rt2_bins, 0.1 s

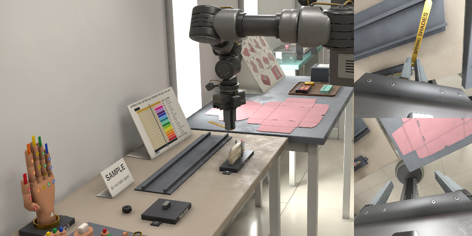R 356 -150 296, 0 0 -100, 0 -100 0, 110. L 500 156 84, 0 -1 -100, -31 -95 1, 11. Camera -531 1737 665, 60 -75 -28, -79 -61 -6

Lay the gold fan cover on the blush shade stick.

0 128 128 128 128 128 128 0 117 144 129 129 128 102 254
